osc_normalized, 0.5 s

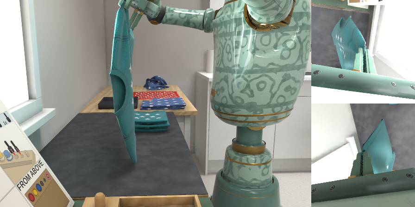R 457 -58 1245, 50 1 -87, -86 -1 -50, 3. L 457 263 1291, 49 1 -87, 86 -16 49, 4. Base. Camera 415 1065 1180, -5 -98 -20, -100 5 -1

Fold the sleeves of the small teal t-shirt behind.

[0.000, 0.000, 0.000, 0.000, 0.000, 0.000, 1.00, 0.000, 0.000, 0.000, 0.000, 0.000, 0.000, 0.99, 0.000, 0.000, 0.000]
